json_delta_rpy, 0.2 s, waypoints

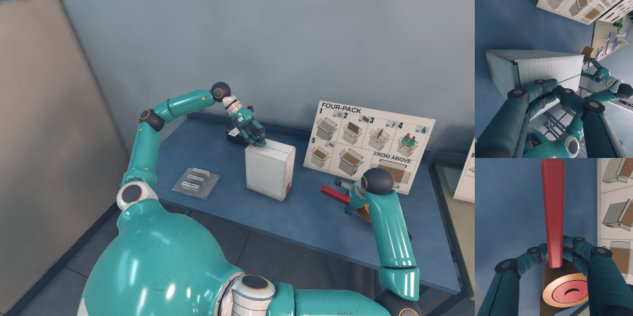R 582 -284 947, 39 24 -89, 90 13 42, 16, tips 0 -16 144, 12 17 147, -12 17 147. L 536 60 1079, 12 -69 -71, 11 -70 70, 0, tips 0 6 144, 12 -2 145, -12 -2 145. Base. Camera -61 -374 1624, 56 53 -64, 65 -76 -5

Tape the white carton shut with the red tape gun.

{"right": {"position": {"x": -0.8, "y": -0.8, "z": 1.3}, "rotation": {"roll": -0.2, "pitch": 0.2, "yaw": 0.1}, "grip": 0.01, "thumb": {"thumb_x": 0.0, "thumb_y": 20.1, "thumb_z": -9.2}, "index": {"index_x": 0.0, "index_y": -19.5, "index_z": -8.1}, "middle": {"middle_x": 0.0, "middle_y": -19.0, "middle_z": -8.0}}, "left": {"position": {"x": 1.1, "y": -1.5, "z": -5.9}, "rotation": {"roll": -0.1, "pitch": 0.3, "yaw": 0.0}, "grip": 0.01, "thumb": {"thumb_x": 0.0, "thumb_y": -1.3, "thumb_z": -0.9}, "index": {"index_x": 0.0, "index_y": -3.1, "index_z": 0.6}, "middle": {"middle_x": 0.0, "middle_y": -2.8, "middle_z": 1.2}}}
